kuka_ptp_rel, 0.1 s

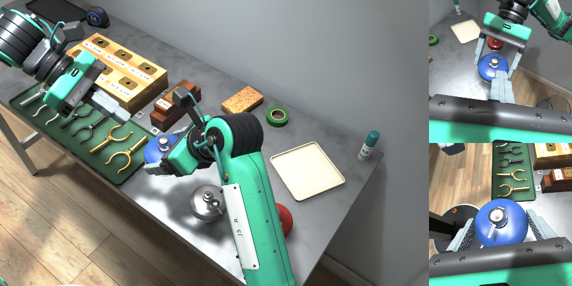R joints 49 43 -34 117 -79 86 -34, 492 -124 987, -8 72 -69, 99 11 0, 87. L joints 80 29 -62 128 74 -68 -152, 456 -64 1083, 26 -74 -62, -94 -34 1, 0. Torso joints 554. Camera 192 -481 1590, 49 38 -78, 61 -79 0

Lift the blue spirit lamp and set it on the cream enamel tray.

R: PTP_REL {A1 -0.09, A2 0.22, A3 0.14, A4 -0.25, A5 -0.06, A6 -0.10, A7 0.00}
R: GRIP(77.6)
